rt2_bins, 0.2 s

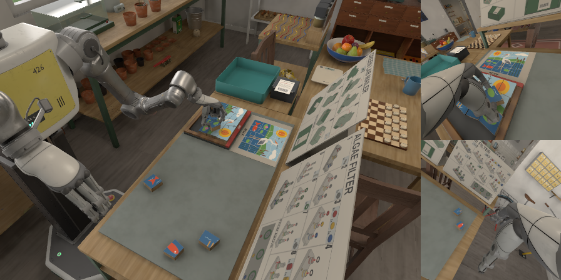R 486 -177 342, 0 0 -100, 100 0 0, 104, tips 9 -10 133, 25 112 135, 7 113 135, -11 113 131. L 503 434 77, 21 -18 -96, -63 -77 0, 21, tips 16 -25 122, 17 -76 123, 7 -48 68, -11 -47 60. Base. Camera 874 -339 835, -32 63 -70, 89 46 1

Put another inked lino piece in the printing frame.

0 128 128 128 128 128 128 0 128 128 128 128 128 128 128 128 128 128 128 128 108 155 127 129 130 157 241 128 129 129 128 128 128 128 128 128 128 128 128 128 128 128
